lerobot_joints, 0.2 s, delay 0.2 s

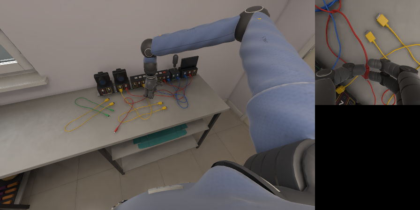R joints 98 38 -110 107 -73 -7 23, 764 -200 78, 14 -4 -99, -70 70 -12, 3, tips 0 -15 159, 15 9 161, -15 12 160. Torso joints 757. Base. Head -19 49. Camera 131 -32 710, 62 -21 -76, -32 -95 0
{"j1.pos": 98.0, "j2.pos": 37.7, "j3.pos": -110.0, "j4.pos": 107.2, "j5.pos": -73.2, "j6.pos": -6.7, "j7.pos": 23.1, "grip.pos": 2, "thumb_x.pos": 0.0, "thumb_y.pos": -15.2, "thumb_z.pos": 158.6, "index_x.pos": 15.2, "index_y.pos": 9.1, "index_z.pos": 161.1, "middle_x.pos": -15.2, "middle_y.pos": 12.3, "middle_z.pos": 160.2, "t1.pos": 757.4, "forward.pos": 0.0, "left.pos": 0.0, "turn_left.pos": 0.0, "pan.pos": -18.6, "tilt.pos": 48.8}

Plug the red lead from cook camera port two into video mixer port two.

{"j1.pos": 99.5, "j2.pos": 23.5, "j3.pos": -114.6, "j4.pos": 92.9, "j5.pos": -76.2, "j6.pos": -2.0, "j7.pos": 58.8, "grip.pos": 0, "thumb_x.pos": 0.0, "thumb_y.pos": -11.9, "thumb_z.pos": 157.1, "index_x.pos": 15.2, "index_y.pos": 5.7, "index_z.pos": 159.3, "middle_x.pos": -15.2, "middle_y.pos": 10.0, "middle_z.pos": 159.0, "t1.pos": 756.7, "forward.pos": 0.0, "left.pos": 0.0, "turn_left.pos": 0.0, "pan.pos": -18.6, "tilt.pos": 48.8}
